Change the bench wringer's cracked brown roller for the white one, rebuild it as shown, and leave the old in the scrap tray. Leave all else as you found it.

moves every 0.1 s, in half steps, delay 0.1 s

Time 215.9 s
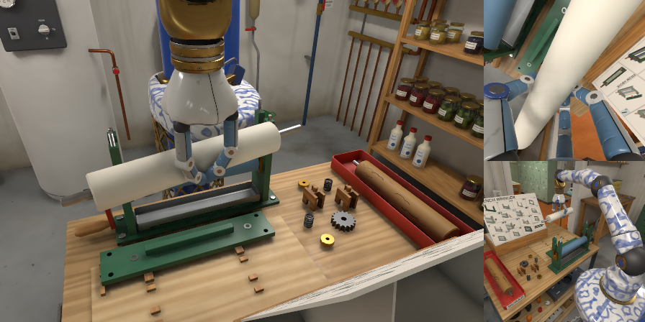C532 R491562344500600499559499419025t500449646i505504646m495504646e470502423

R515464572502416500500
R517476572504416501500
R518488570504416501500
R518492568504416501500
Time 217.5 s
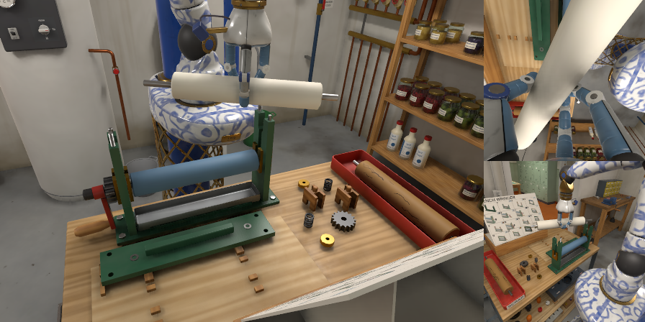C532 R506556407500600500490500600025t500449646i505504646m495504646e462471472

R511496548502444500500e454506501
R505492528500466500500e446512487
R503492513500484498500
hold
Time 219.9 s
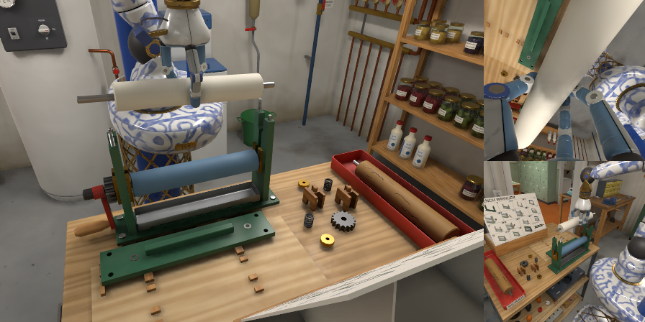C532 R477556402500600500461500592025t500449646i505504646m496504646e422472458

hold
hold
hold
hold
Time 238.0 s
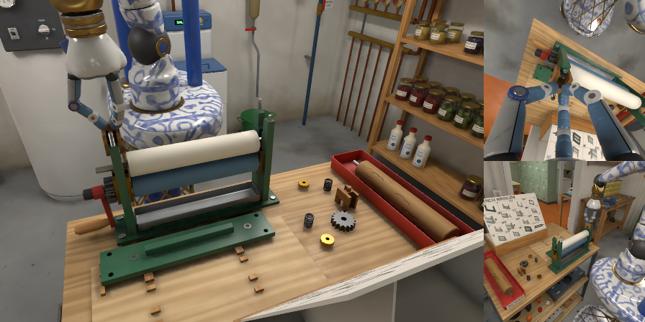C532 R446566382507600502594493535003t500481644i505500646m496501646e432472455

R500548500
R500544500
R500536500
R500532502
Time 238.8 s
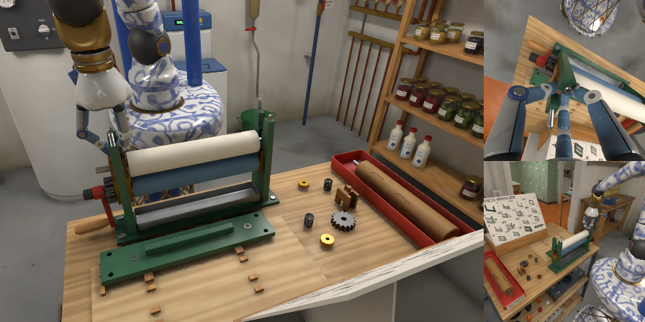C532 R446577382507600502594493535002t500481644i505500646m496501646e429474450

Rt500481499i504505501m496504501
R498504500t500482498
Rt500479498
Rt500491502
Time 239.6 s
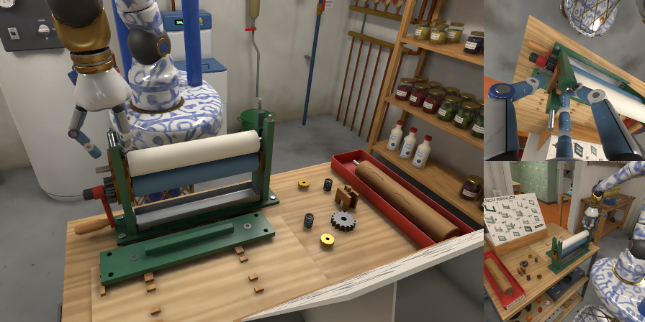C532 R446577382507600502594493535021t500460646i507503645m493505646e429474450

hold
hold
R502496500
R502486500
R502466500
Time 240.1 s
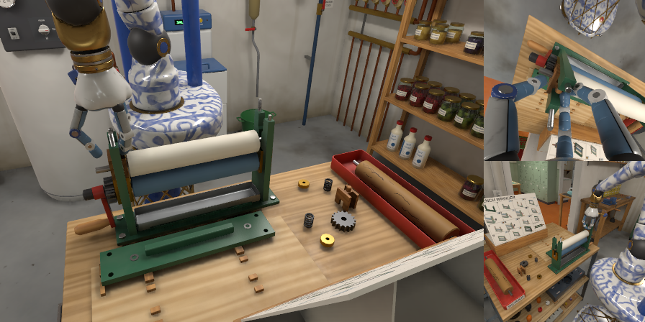C532 R447577382507600502594493535022t500461646i508504646m492505647e429474450

R502444500m499500500
R512424503
R528416505
R563442511501500502500
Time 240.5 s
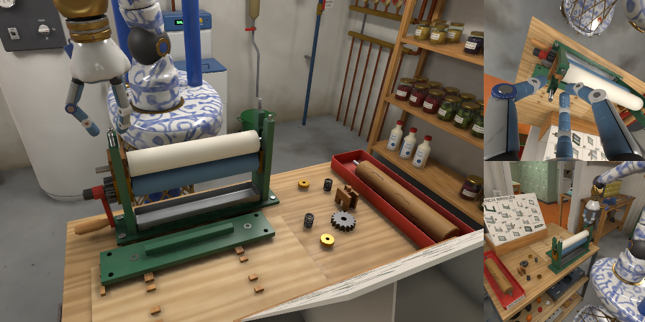C532 R449561382507600501594493535023t500461646i508505647m491505647e434471458

R593478517
R607498518500498500500
R609500519500498500500
R609500519
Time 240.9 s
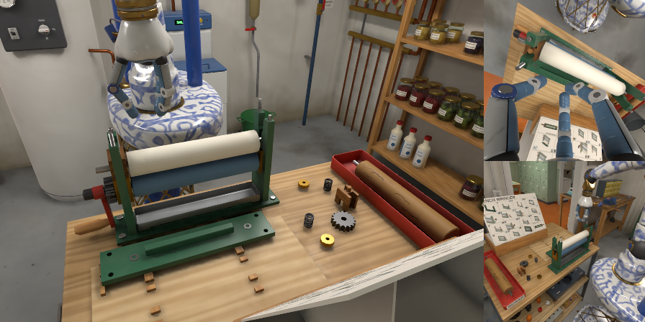C532 R471558387505600501593495535023t500461646i508505647m491505647e438471457

R609500519500498500500
R609500519e509510463
R609500519500500500500
R609500519500500500500
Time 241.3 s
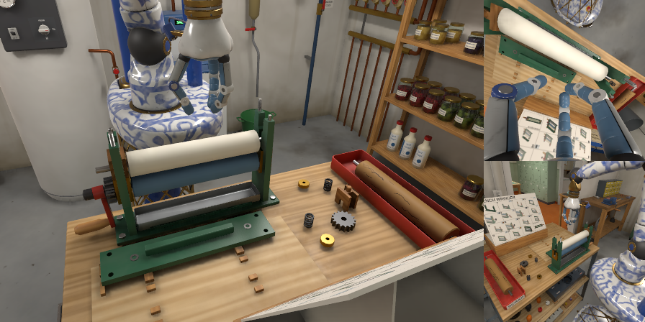C532 R495558391504600502593496536023t500461646i508505647m491505647e441473449

R611500519498498500500
R609500519498498500500
R607502518
R607506518500500500500
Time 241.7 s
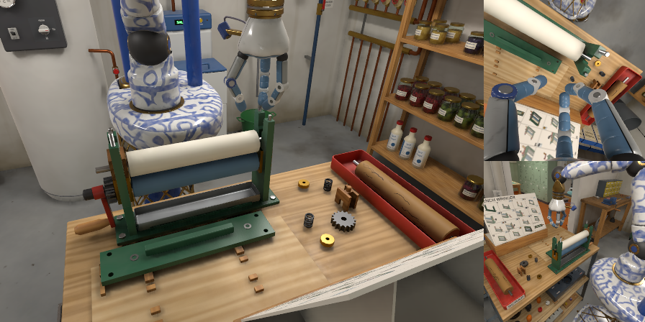C532 R516558395503600501593497537023t500461646i508505647m491505647e447477442

R609512519498498500500
R605526518498498500500
R597542518
R587560515498500500500
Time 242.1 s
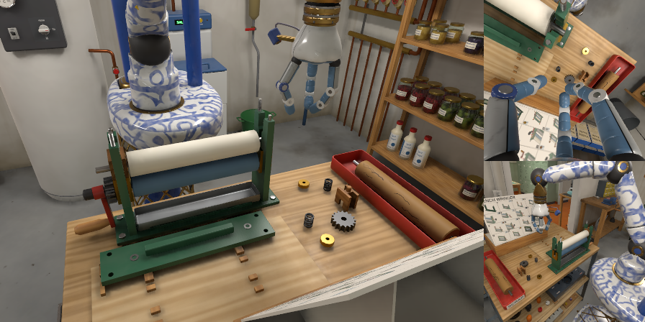C532 R541564400502600501593498537023t500461646i508505647m491505647e466488430

R579572513498498500500
R573582512498498500500
R569586511
R567586510498498500500
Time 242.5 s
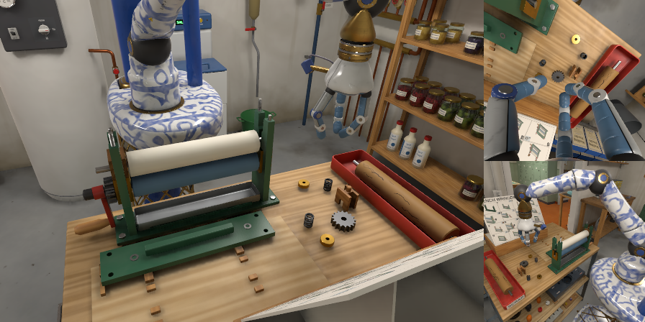C532 R556579403500600501593499538023t500461646i508505647m491505647e478497427

R564586509
R555584510498500500500
R542580506498500500500
R522558501
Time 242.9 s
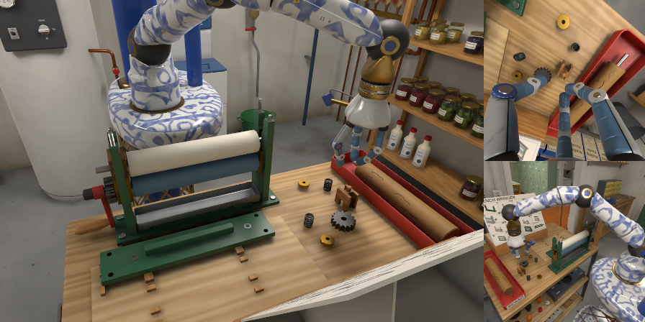C532 R570599406499600501592501538023t500461646i508505647m491505647e495514426

R505532497
R499512498
hold
hold
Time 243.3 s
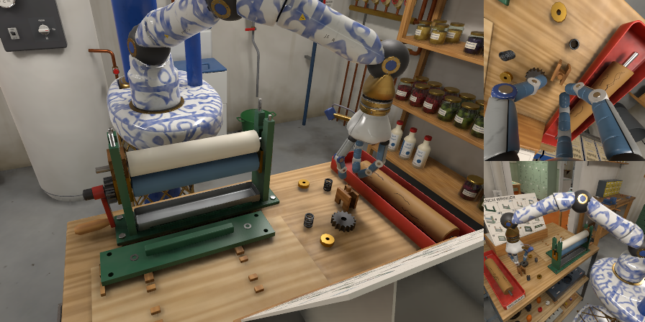C532 R571604406500600500592500538023t500461646i508505647m491505647e496516426

hold
hold
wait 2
R498512501500496498500
R500528502501494494500e492510484
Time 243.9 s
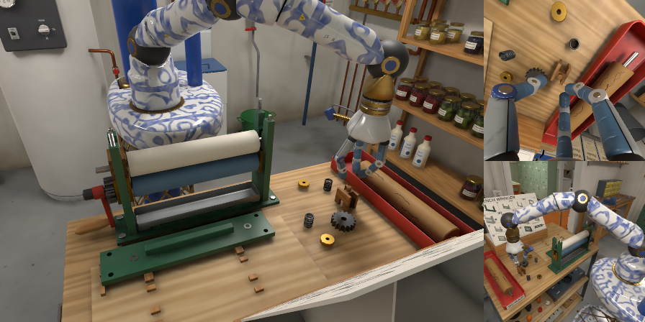C532 R571604406500600500592500538023t500461646i508505647m491505647e496516425

R500542502501496494500
R500550500501496496500
R498538500
R494520499
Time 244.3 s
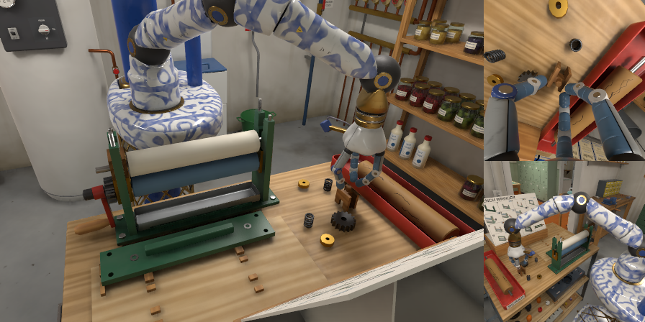C532 R571612406503600501591497542023t500461646i508505647m491505647e495519423

hold
hold
hold
Rt500502500i498499500m502498500
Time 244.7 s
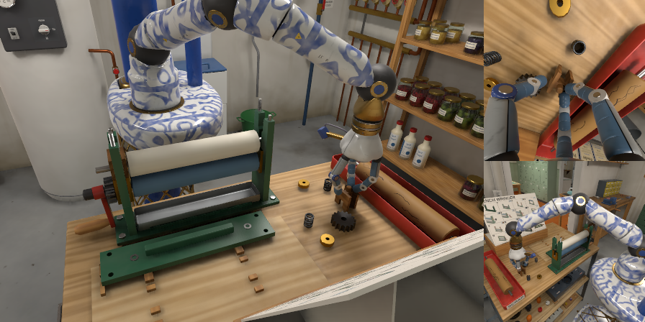C532 R570615406503600501591497542023t500461646i508505647m492505647e495520422

R500500500t500504500i496498500m504497500
Rt500504500m504497500
Rt500505500i496498500m504498500
Rt500504500
Rt500504500
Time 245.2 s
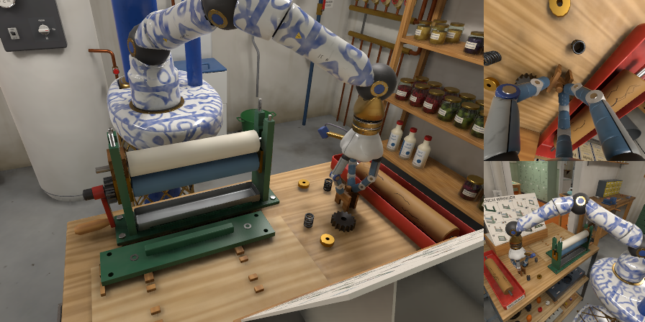C532 R570614406503600501591496542015t500467646i507503648m493503648e495520422

Rt500505500
hold
Rt500505500
Rt500505500
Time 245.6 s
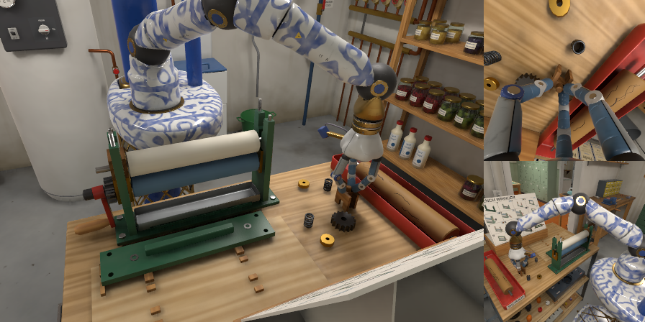C532 R570614406503600501591496542012t500471646i506503648m493503648e495520422

Rt500505500
Rt500505500
Rt500505500
Rt500505500
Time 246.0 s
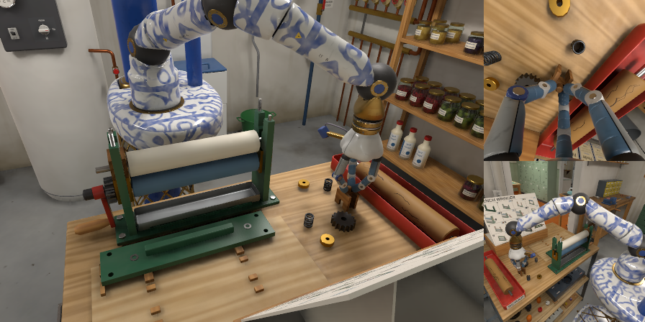C532 R570614406503600501591496542008t500478647i506503648m493503648e495520422

Rt500507497i488494493m512494493
Rt500520489i472484477m528484477
Rt500531479i461478457m539478457
Rt500534476i459477451m541477450
Rm542478451
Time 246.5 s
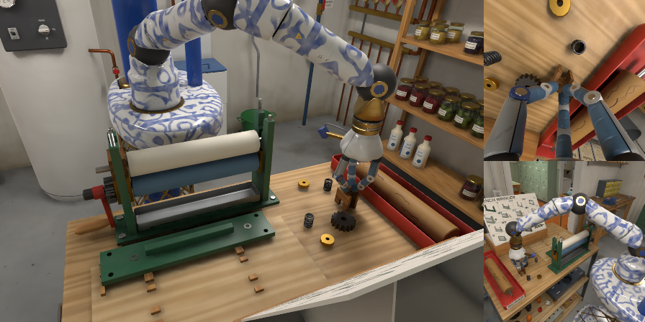C532 R570615406503600501591496542002t500481645i504501647m495501647e495520422

hold
R500500500t500530480i460478455m540479455
R500492500t500525485i465481465m536481465
R498480500t500523487i467482469m534482469
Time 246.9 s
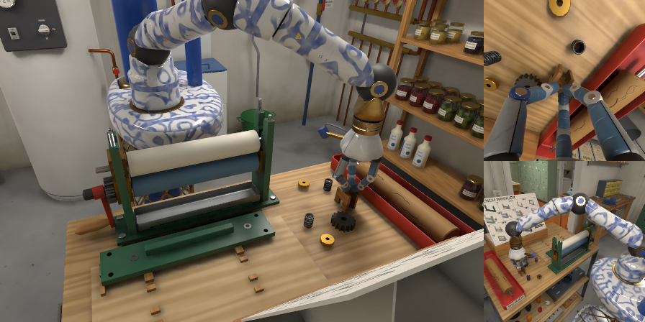C532 R570615406503600501591496542002t500482645i504502647m495501647e495520422

R494456501
R487432501502500499500m534482468
R472416503
R458410504t500525485i466480466m535481465
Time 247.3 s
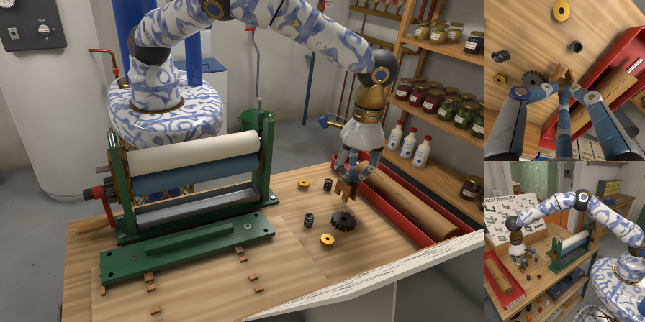C532 R568604406504600502591495542002t500482645i504502647m496501647e490511423

R452406505500502500500t500528483i463479461m538480460
R452406505t500531479i460477454m541478453
R452406505502502500500t500533478i459477451m542478451
R452406505
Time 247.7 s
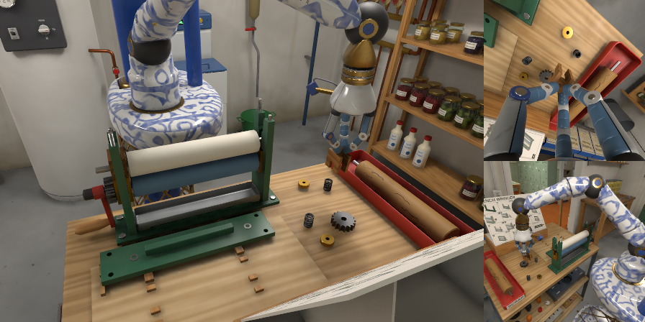C532 R558583407505600501591495541002t500482645i504502647m495500647e478496427

R450406504502502499500t500532478e446452520
R452406505
R450406504
R447408506502500500500
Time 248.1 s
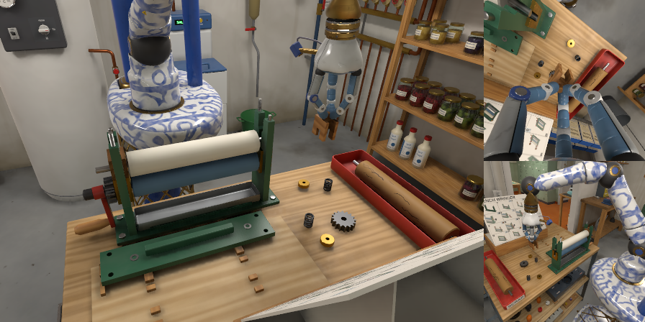C532 R549565407507600502591493540002t500482645i504502647m495500647e468488431

R435422507504502501500
R420438507504502501500
R407462508
R403486509502500499500
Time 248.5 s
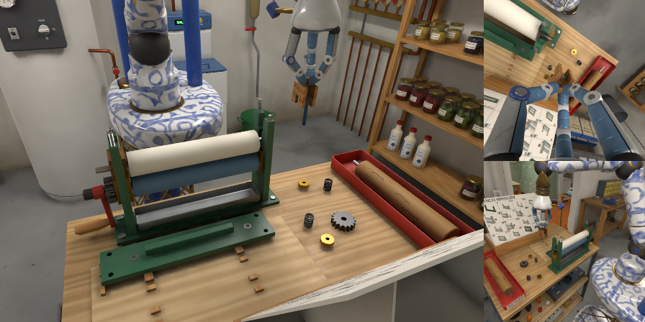C532 R535549409507600503592492539002t500482645i504502647m495500647e456479441

R426516508
R456538504502502500500
R482538500t500530480i461478455m541479454
R494526501t500531480
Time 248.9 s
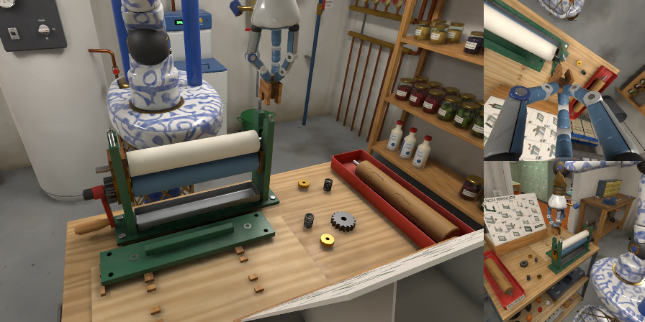C532 R519551410508600503592491539002t500482645i504502647m495500647e447473452

Rt500530480
Rt500525485i465480465m536481464
Rt500523487i467482469m534483468
hold
hold
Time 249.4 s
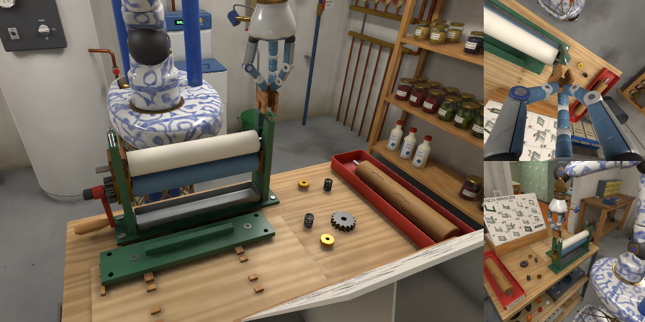C532 R518554410508600503592491539003t500481645i504502647m495501647e447473452

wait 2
R497502503499496498500
R496504507499492498500
R496508509499490498500
R496516507499492496500
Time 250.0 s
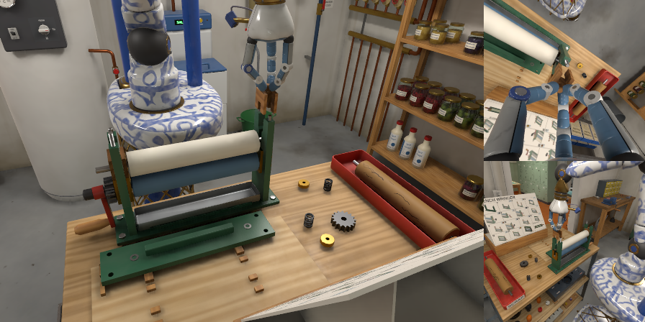C532 R518555411509600503590491542003t500481645i504502647m495501647e447472453

R497520503
R498518501500498500500
R500514502
R500508500
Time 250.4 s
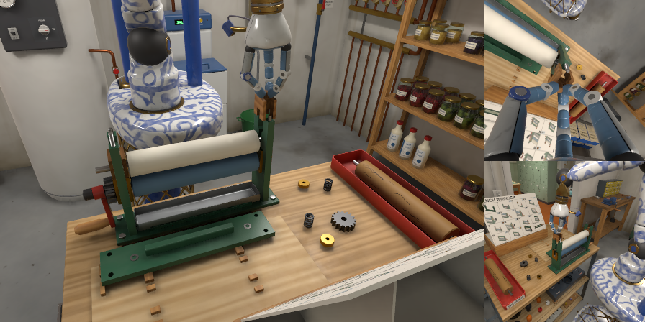C532 R518559412510599503589489545003t500481645i504502647m495501647e447472453

hold
R500500500
hold
hold
R500506500
